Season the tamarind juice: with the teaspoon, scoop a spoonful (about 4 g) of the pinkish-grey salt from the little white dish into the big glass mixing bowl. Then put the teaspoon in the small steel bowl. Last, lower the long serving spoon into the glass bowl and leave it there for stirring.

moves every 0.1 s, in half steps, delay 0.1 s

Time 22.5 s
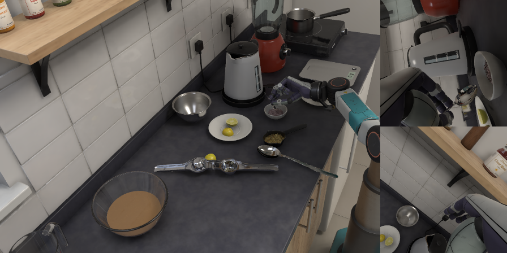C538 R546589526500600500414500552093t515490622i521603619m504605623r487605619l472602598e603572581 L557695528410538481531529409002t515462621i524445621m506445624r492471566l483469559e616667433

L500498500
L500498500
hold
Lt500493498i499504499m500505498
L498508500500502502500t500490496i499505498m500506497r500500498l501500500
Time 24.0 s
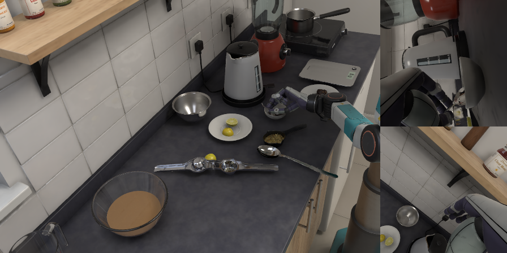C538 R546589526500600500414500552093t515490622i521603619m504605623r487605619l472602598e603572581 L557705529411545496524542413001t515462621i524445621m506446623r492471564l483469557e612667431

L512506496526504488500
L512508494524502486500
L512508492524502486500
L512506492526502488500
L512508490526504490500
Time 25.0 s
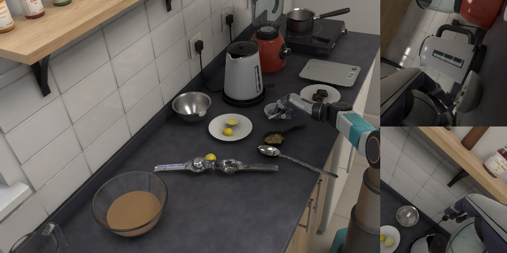C538 R546588526500600500414500552093t515490622i521603619m504605623r487605619l472602598e603572581 L562708526426565515540561432001t515462621i524445621m506446623r492471564l483469557e613665424

L498496504488488476500
L498498502490490476500
L498498500492490474500
L496500500496490472500e496502512
L494500500498492474500
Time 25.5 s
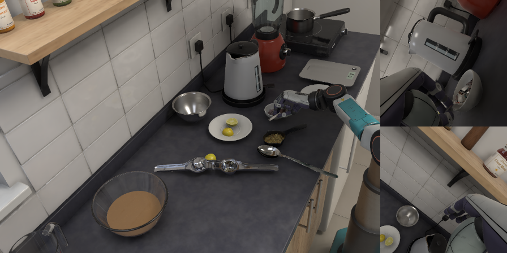C538 R546588526500600500414500552093t515490622i521603619m504605623r487605619l472602598e603572581 L562709526443582502560543433001t515462621i524445621m506446623r492471564l483469557e616666427

L494500500496492474500
L494500502492490474500
L492496504490490474500
L490496504488492476500
L492496502488494476500
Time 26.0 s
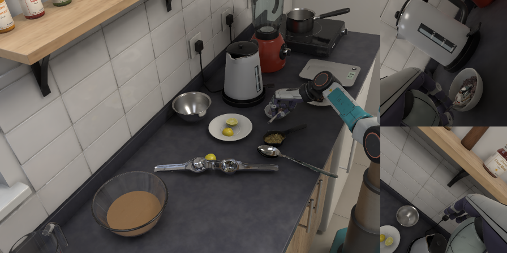C538 R546589526500600500414500552093t515490622i521603619m504605623r487605619l472602598e603572581 L561709526465593492574522436001t515462621i524445621m506446623r492471564l483469557e614667433

L490494500490492474500
L492494502492492472500e468498526
L492494502492494472500e462496524
L490496500498496474500e472498514
L492496500508496474500
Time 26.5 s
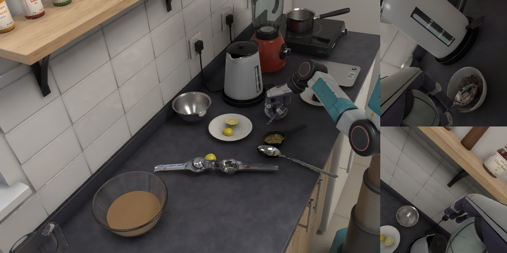C538 R546589526500600500414500552093t515490622i521603619m504605623r487605619l472602598e603572581 L559708526490598484580498440001t515462621i524445621m506446623r492471564l483469557e607667440

L492494498514498476500
R502498498 L490490498516498478500
L490486500516498484500
L492484502514500490500
L496490500
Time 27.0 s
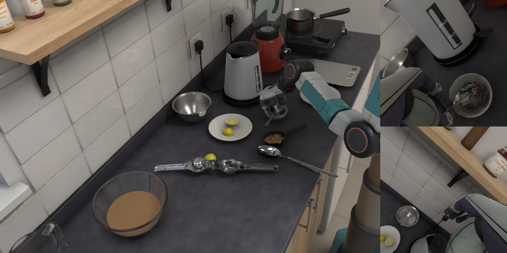C538 R546589526500600500414500552093t515490622i521603619m504605623r487605619l472602598e603572581 L557706527508600497580492440001t515462621i524445621m506446623r492471564l483469557e604666437

L498496498502500498500
hold
hold
hold
hold
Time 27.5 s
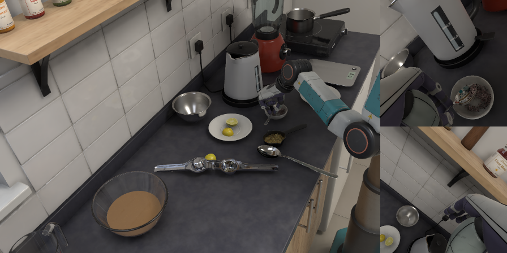C538 R546589526500600500414500552093t515490622i521603619m504605623r487605619l472602598e603572581 L557705527509600498579492440001t515462621i524445621m506446623r492471564l483469557e604666437

hold
L498496500492500514500
L496492498484498526500
L498490500482498530500
L498490500482500530500
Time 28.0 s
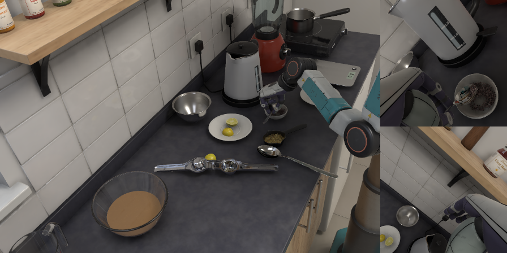C538 R546589526500600500414500552093t515490622i521603619m504605623r487605619l472602598e603572581 L556704526493599489581499441001t515462621i524445621m506446623r492471564l483469557e605667439

L498492500482502530500
L498492502482502530500
L498492502480502530500e482496512
L498494502480504528500e466492510
L498494502480504528500
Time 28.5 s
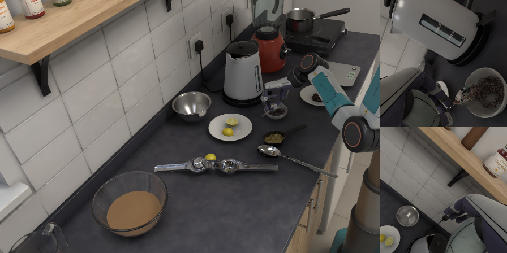C538 R546588526500600500414500552093t515490622i521603619m504605623r487605619l472602598e603572581 L554702526466590472578511438001t515462621i524445621m506446623r492471564l483469557e602666442

L500496504480506528500
L500496506478506528500
L500496506478506526500e490498518
L498498506478508526500
L498500506478510526500
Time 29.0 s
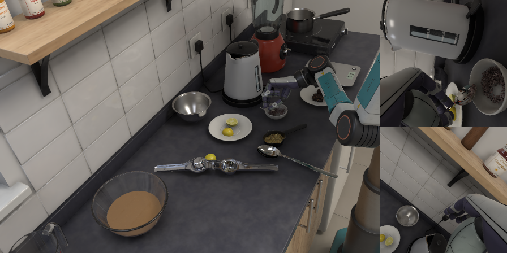C538 R546589526500600500414500552093t515490622i521603619m504605623r487605619l472602598e603572581 L553700527442571459570517431001t515462621i524445621m506446623r492471564l483469557e600666447

L500502508478510524500
L502504508480508522500
L502510506490508514500
L502516504502508506500
L504518504510508504500
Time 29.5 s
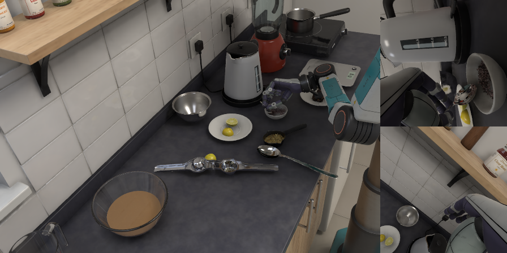C538 R546589526500600500414500552093t515490622i521603619m504605623r487605619l472602598e603572581 L552702529429555457561519423001t515462621i524445621m506446623r492471564l483469557e599666449

L506518504512510504500
L508514508514512504500
L510510510516514504500
L510508508516514504500
L508506508518512504500
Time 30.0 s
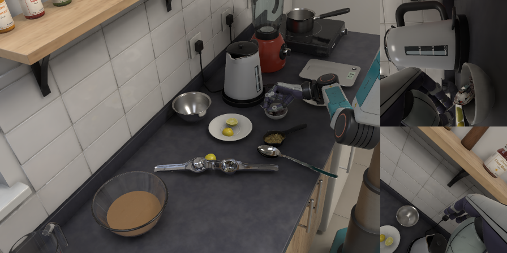C538 R546589526500600500414500552093t515490622i521603619m504605623r487605619l472602598e603572581 L554706532422556472551532420001t515462621i524445621m506446623r492471564l483469557e599665445

L510504508520512502500
L512504504520512500500
L514504498518514502500
L518504492518514506500i498506498m500507497l501500500
L520504490518514506500
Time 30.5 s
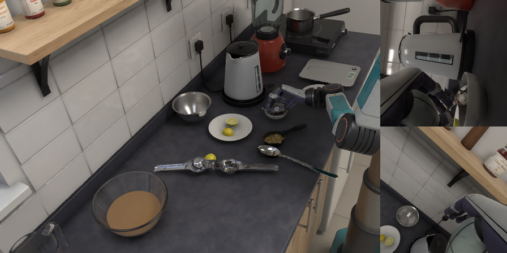C538 R546589526500600500414500552093t515490622i521603619m504605623r487605619l472602598e603572581 L558707533419558493541548422001t515462621i523445621m506446623r492471564l483469557e598665438

L520504490516512504500
L520504488514506502500
L518502486512498498500
L518500486508488490500
L516498486504482484500
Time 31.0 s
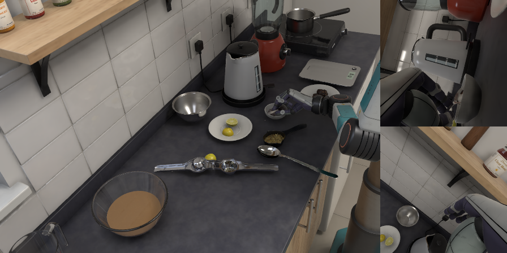C538 R546589526500600500414500552093t515490622i521603619m504605623r487605619l472602598e603572581 L563708530419559501540556428001t515462622i523445621m507447623r492471564l483469557e600665434

L512498486504480482500t500489496i500505499m499505498
L506498484506484482500
L496500482510500484500
L488502484512514486500
L486504486512516484500
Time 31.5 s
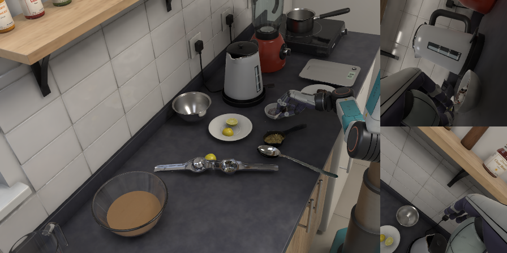C538 R546588526500600500414500552093t515490622i521603619m504605623r487605619l472602598e603572581 L563708526430571502553553434001t515462622i524445621m506446623r492471564l483469557e601664429

L488502492510512480500
L492500498506506476500
L496498502500500476500
L500498504494494478500
L502498506486488482500i499505498m500507497
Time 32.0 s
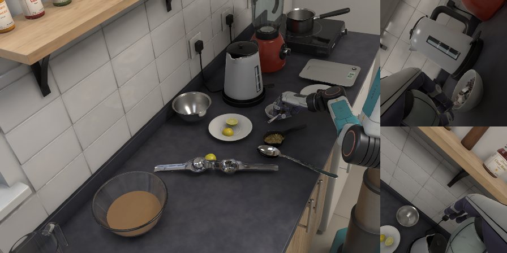C538 R546589526500600500414500552093t515490622i521603619m504605623r487605619l472602598e603572581 L562709525446584506561544434001t515462622i524446621m506446623r492471564l483469557e597662425

L502498510484484484500
L502496512484484482500
L498494508486488478500
L494494506490490476500
L490496504494492474500
